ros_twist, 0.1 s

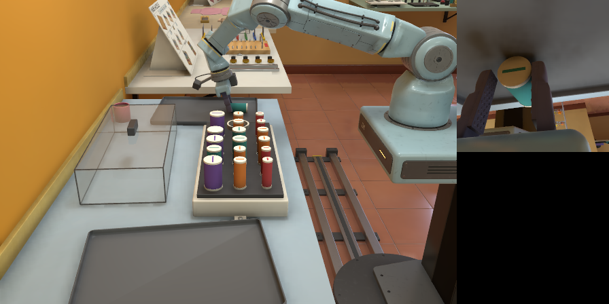R 559 -275 27, -26 1 -97, -4 -100 0, 38. Base. Camera 546 1113 514, 1 -90 -43, -100 -1 0

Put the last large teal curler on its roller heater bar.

twist: {linear: {x: 0.001, y: -0.005, z: -0.001}, angular: {x: 0.00, y: 0.09, z: 0.00}}
gripper: {position: 0.045}
cmd_vel: {linear: {x: 0.000, y: 0.000}, angular: {z: 0.00}}
